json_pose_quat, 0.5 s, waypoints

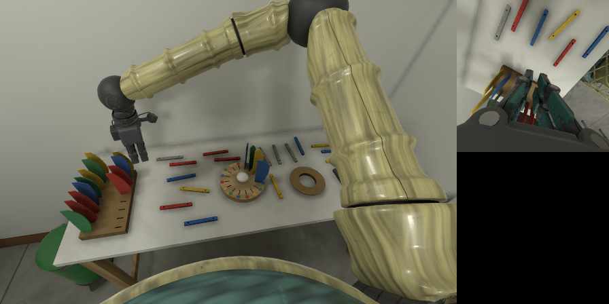R 655 144 218, 1 7 -100, -99 -14 -2, 12. Base. Camera 128 -21 729, 66 -18 -73, -26 -97 0
{"arm": {"position": [0.655, 0.144, 0.218], "rotation": [0.033, -0.755, 0.655, 0.019], "gripper": 0.012}, "base": [0.000, 0.000, 0.000]}

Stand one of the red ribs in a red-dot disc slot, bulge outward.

{"arm": {"position": [0.650, 0.240, 0.198], "rotation": [0.044, -0.673, 0.738, 0.012]}}
